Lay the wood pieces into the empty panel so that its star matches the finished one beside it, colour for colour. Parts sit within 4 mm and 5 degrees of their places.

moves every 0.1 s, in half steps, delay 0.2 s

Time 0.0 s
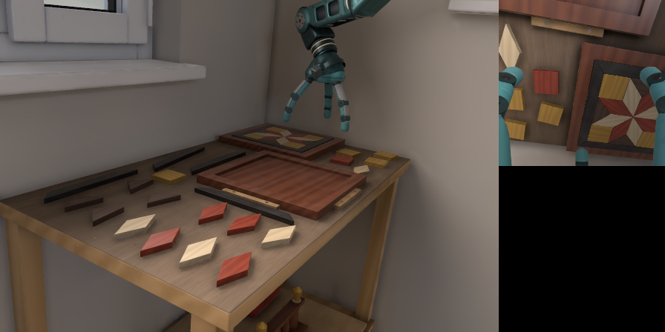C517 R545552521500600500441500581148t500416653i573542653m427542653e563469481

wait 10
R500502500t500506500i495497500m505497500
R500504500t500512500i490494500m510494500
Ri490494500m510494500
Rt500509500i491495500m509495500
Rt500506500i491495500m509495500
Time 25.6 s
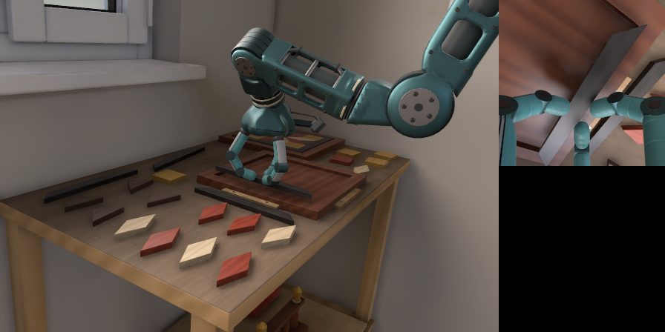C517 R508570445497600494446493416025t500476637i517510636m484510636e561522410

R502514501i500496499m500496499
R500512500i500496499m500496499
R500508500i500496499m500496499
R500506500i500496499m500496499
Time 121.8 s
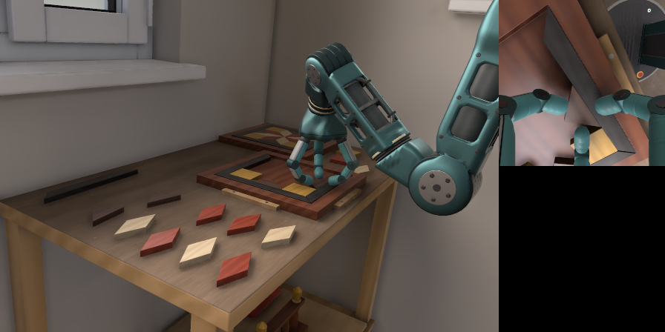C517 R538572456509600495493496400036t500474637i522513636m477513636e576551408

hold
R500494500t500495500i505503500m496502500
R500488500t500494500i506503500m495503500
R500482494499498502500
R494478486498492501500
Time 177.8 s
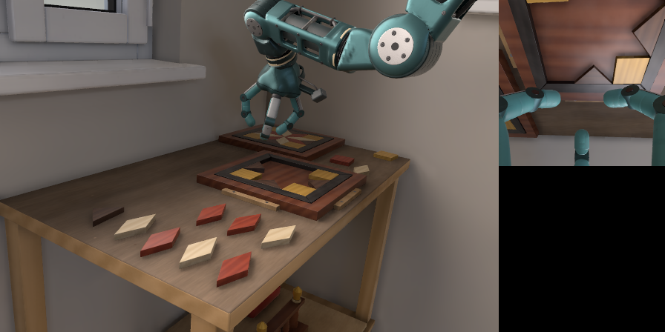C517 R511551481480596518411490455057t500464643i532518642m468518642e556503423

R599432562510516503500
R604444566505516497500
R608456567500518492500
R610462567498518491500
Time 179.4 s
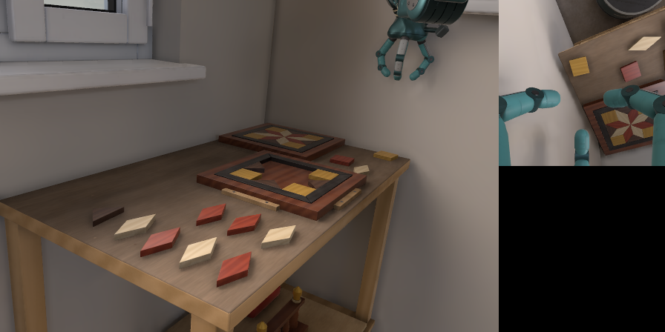C517 R595524533499600500401499490057t500463643i532518642m468518642e582481466

hold
R498500501
hold
R499506502
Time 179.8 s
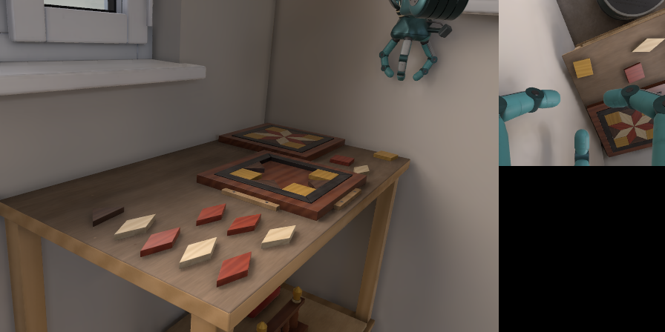C517 R597524533500600500400500490057t500463643i532518642m468518642e583479467

R500514500e499518498
R499528498e501532498
R499540498e501544498
R499548502e501544498
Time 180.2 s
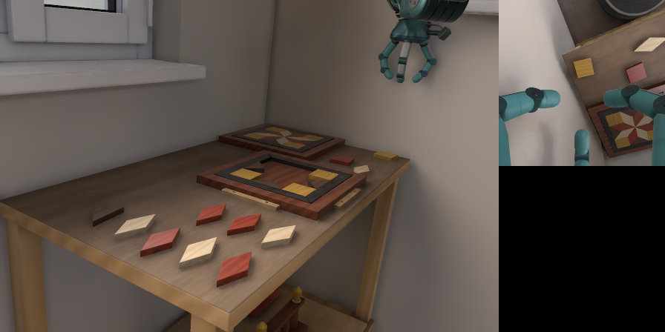C517 R597526534500600500400500490057t500463643i532518642m468518642e583480467

R499554502e501548498
R500552500e501548498
R501550498e501548498
R500546500e501546498
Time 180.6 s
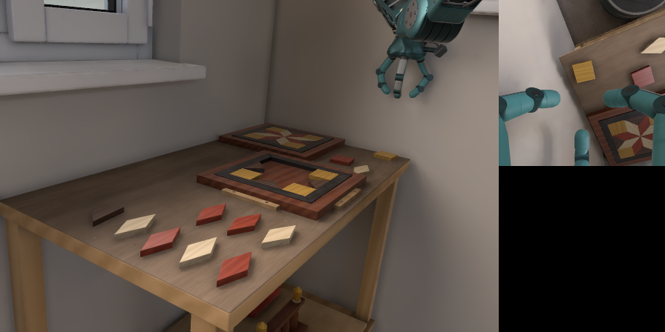C517 R597536534500600500400500490057t500463643i532518642m468518642e583489467

R500546500e500546500
R500544500e500546500
R500544500e501546498
R500544500e500546500
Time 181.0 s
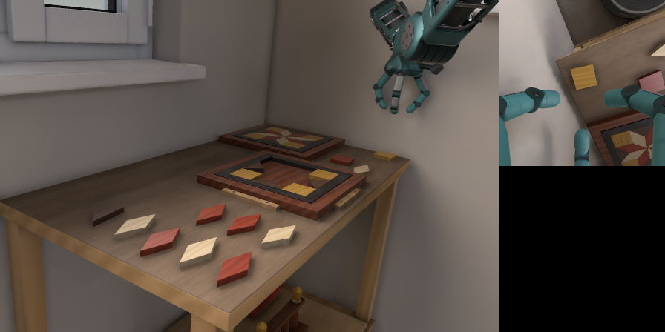C517 R597546534500600500400500490057t500463643i532518642m468518642e583499467

R500546500e500546500
R500546500e500546500
R500544500e500546500
R500544500e500546500
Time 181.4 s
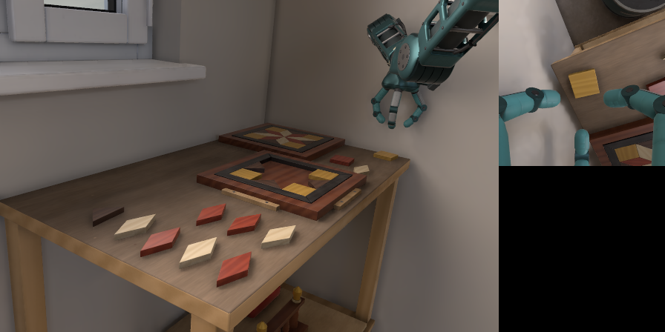C517 R597556534500600500400500490057t500463643i532518642m468518642e583508467

R500544500e500546500
R500542500e500546500
R500534500e500544500
R500520500e500530500
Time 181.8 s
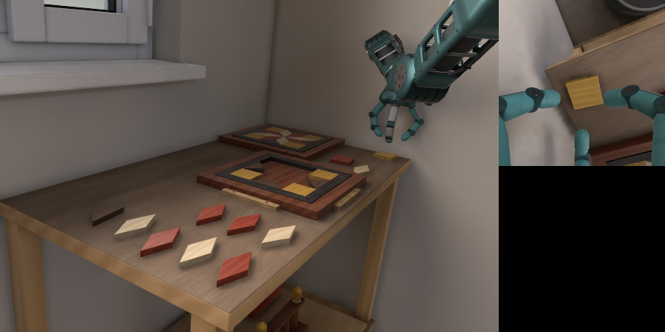C517 R597565534500600500400500490057t500463643i532518642m468518642e583518467

hold
hold
hold
hold
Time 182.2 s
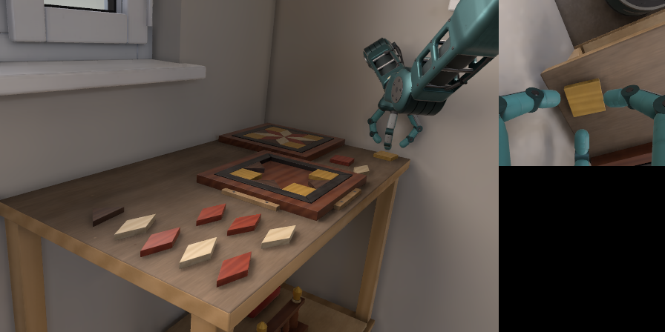C517 R597568534500600500400500490057t500463643i532518642m468518642e583524467

R500504500
R498512499
R499522498500502500500
R499528498
R501528498
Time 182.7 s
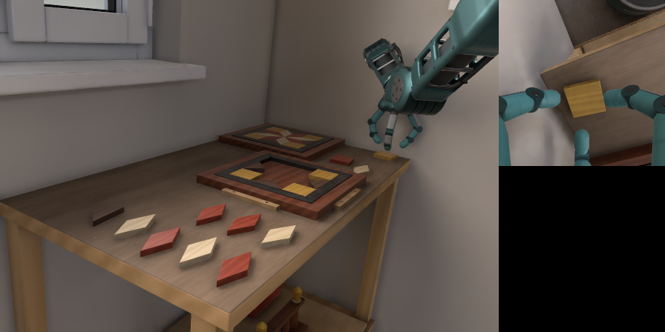C517 R597569534500600500400500490057t500463643i532518642m468518642e583524467

R500522500
R500514500
R500508500
hold
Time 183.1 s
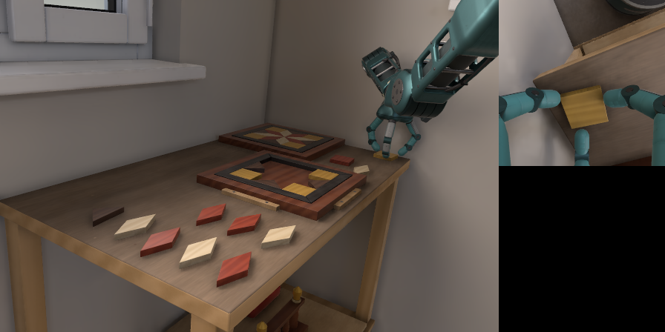C517 R597575533500600500400500491057t500463643i532518642m468518642e583525466

hold
R500500500
Rt500500499m502499496
Rm504497494
hold
Rm504497497
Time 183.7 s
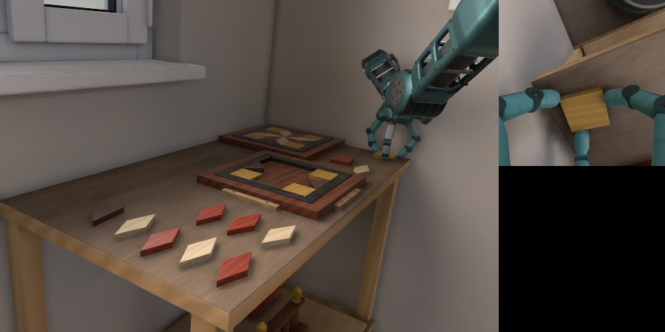C517 R597575533500600500400500491056t500463642i532518642m469518641e583525466

Rt500503500i497498499m501499501
Rt500506499i493496498m504498500
Rt500507498i491495496m505497499
Ri492495497
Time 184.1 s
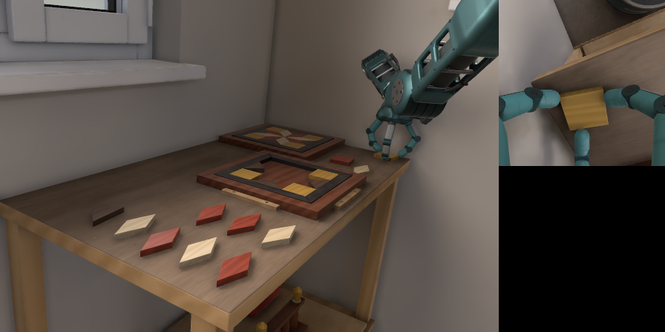C517 R597575533500600500400500491054t500463642i532518642m472516638e583525466

Rt500503498i495497497m503498498
Rt500504498m501499499
Rt500505498i494496497m501499499
Rm502499499
hold
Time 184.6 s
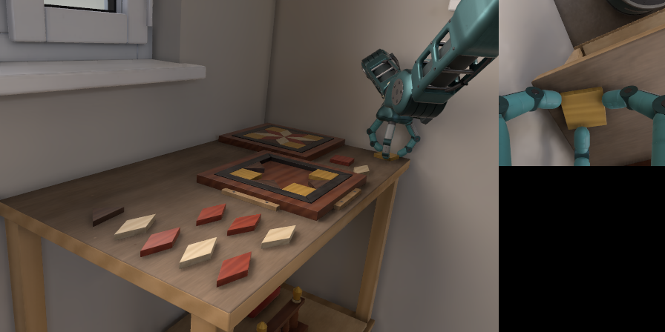C517 R597575533500600500400500491048t500465641i530517641m476514636e583525466

R500498500
R501492498
R499482496
R495474490500496500500t500506496i493496494m502499498
R474468467502486501500t500506494i494497494m504498498
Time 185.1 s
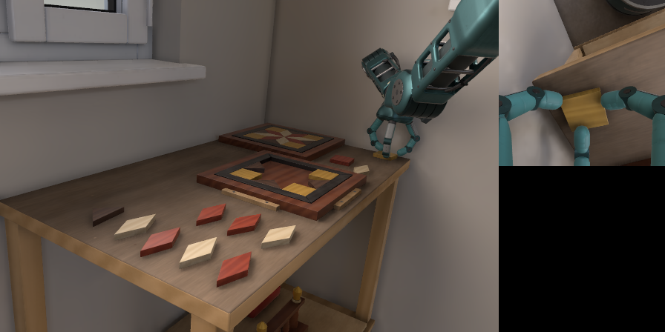C517 R597574533500600500400500491042t500468640i526515640m478513635e583525466

R453468447502474501500t500498497i500500498m498501501
R460480457502478501500t500501499
R482492482t500499501
Rm498501501
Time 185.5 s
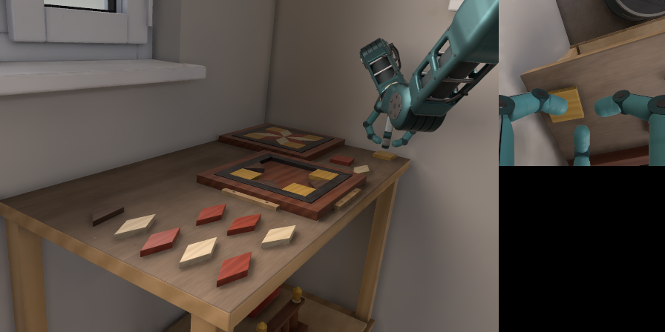C517 R591568526500600502402500479035t500472635i522513635m479512635e581531461

R501504502498500499500
hold
hold
R499494498t500499500i501501500m499501500
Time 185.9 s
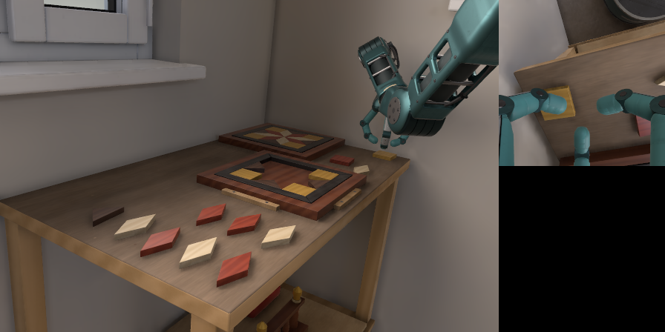C517 R590568525500600501403500477038t500472636i524514636m477513636e580533459

R500488500t500496500i504502500m495503500
R498482506500498500500
R494482513500492500500
R482494534498482499500
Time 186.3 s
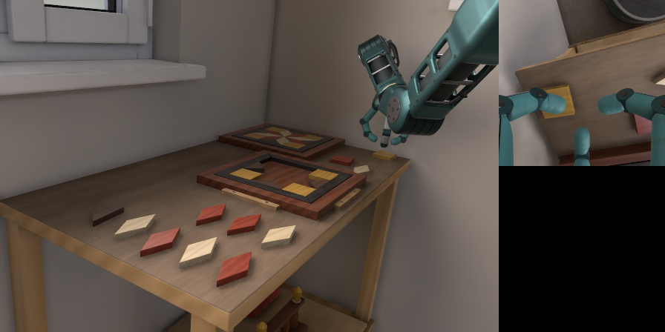C517 R590566525500600502403500477043t500470636i526515636m474515636e580533459

R475510551498472499500
R477524543498476499500
R488528526500486500500
R495518511
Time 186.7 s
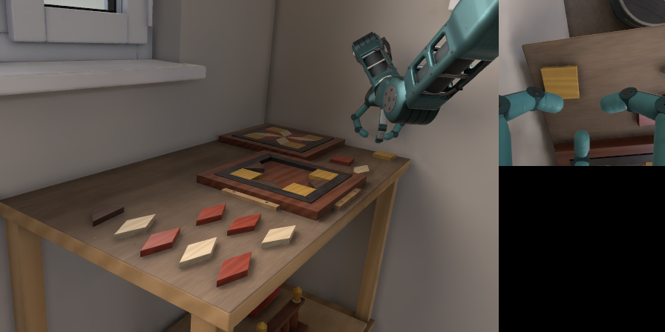C517 R586566533500600500407500464048t500468636i527516636m472516636e578529463

hold
hold
hold
Rt500486508
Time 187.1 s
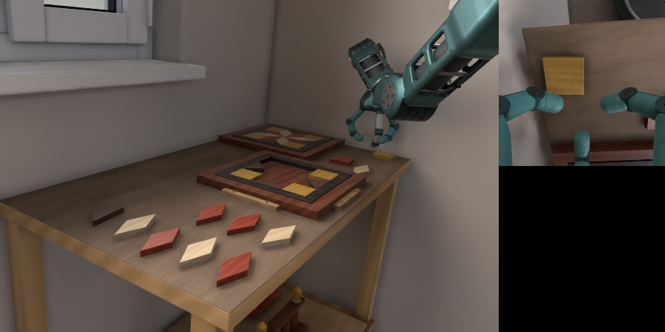C517 R585569535500600500408500460048t500468636i527516636m472516636e577527464

Rt500481509
Rt500481509
Rt500487505
Rt500492503
Rt500495503
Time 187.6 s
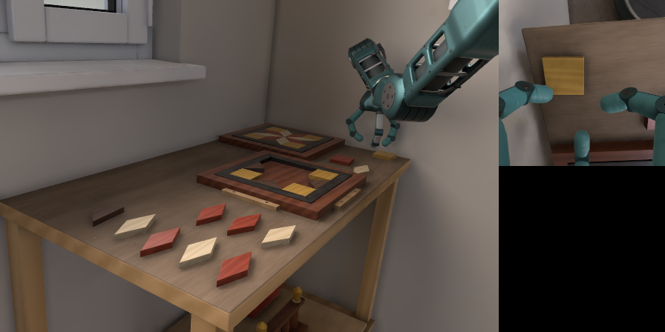C517 R585569535500600500408500460059t500451645i527516636m472516636e577527464

Rt500495503
Rt500494503
Rt500493503
Rt500493502
Rt500495501
hold
R500502500
R500506500
R500512500
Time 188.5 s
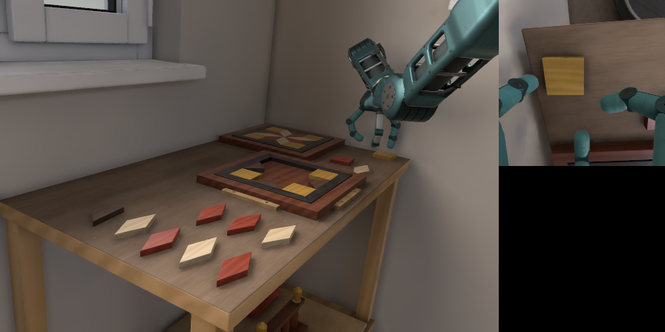C517 R585569535500600500408500460071t500433652i527516636m472516636e577527464

R500516500
R500516500
R500512500
R500506500
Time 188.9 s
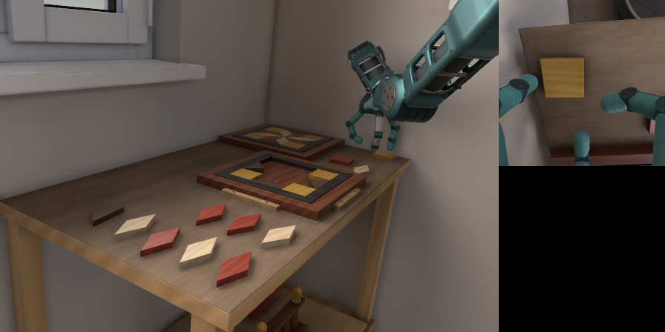C517 R585572535500600500408500460071t500433652i527516636m472516636e577528464

R497502495
R493500490
R489500486
R489500486
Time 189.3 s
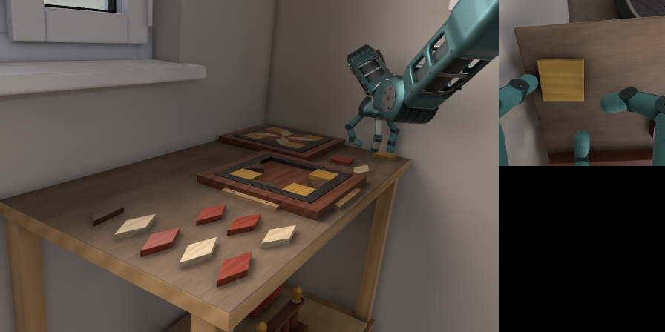C517 R585573534500600500408500460071t500433652i527516636m472516636e577528463

hold
R500494500
R501484502
R501478502
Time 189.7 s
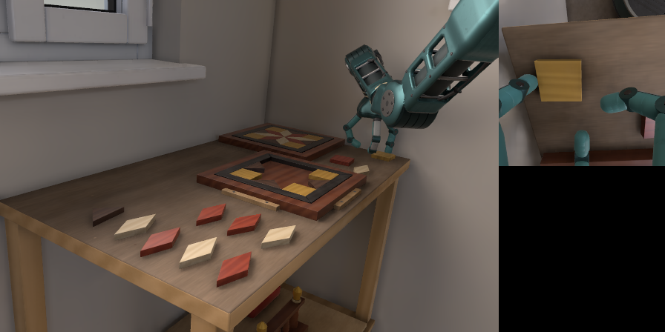C517 R583573532500600500408500460071t500433652i527516636m472516636e577530461

R502484501
hold
R501500498498500499500
hold
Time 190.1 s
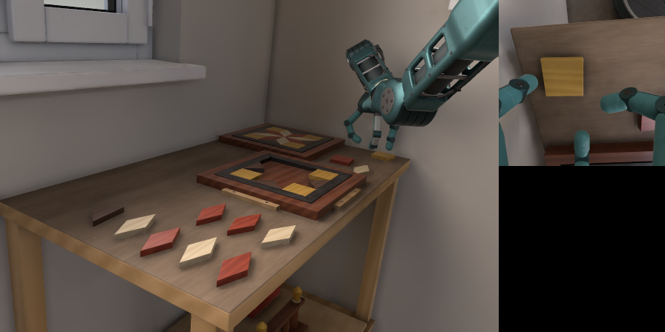C517 R583570532500600501408500460071t500433652i527516636m472516636e577529462

hold
Rt500513500
Rt500526500
Rt500525501
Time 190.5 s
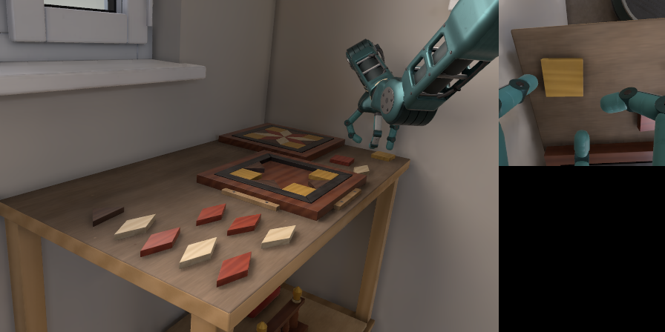C517 R584570532500600500408500460071t500433652i527516636m472516636e577529462

Rt500521500
Rt500516500
hold
hold
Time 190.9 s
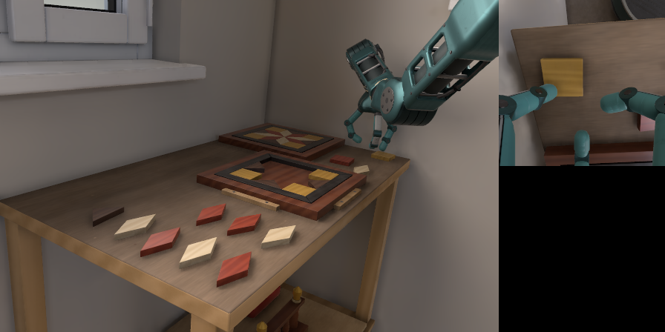C517 R583570532500600500408500460053t500460653i527516636m472516636e577529462

Rt500504499
Rt500503498
Rt500503498
Rt500503498
Rt500503498
R501498496t500505493i490494501m511494501
R506492479500504500500t500499488i495497500m506497500
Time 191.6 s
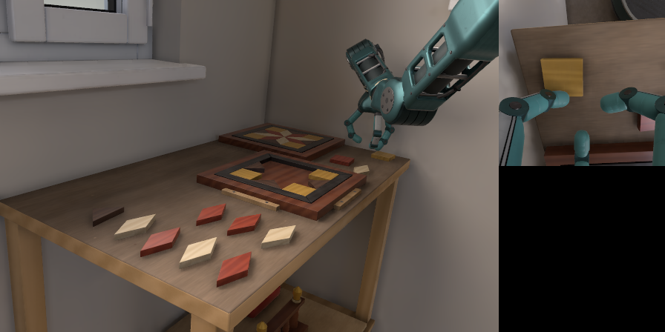C517 R584570532500600500408500460044t500474650i527516636m472516636e577529462

R518488461500512500500t500492489i501501500m499500500
R545490476500528500500t500487497i510506505m491505505
R565496500500542500500t500490502i509505506m491505506
R553500524500534500500
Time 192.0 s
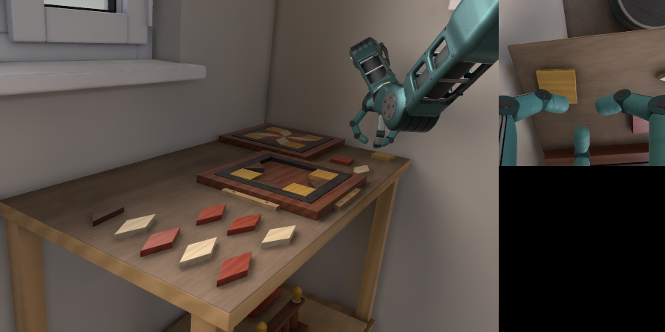C517 R586568527500600500406500466039t500472639i524514636m476514637e577532460

R526504531500516500500i502501502
R506502523
hold
R498498499500500500500
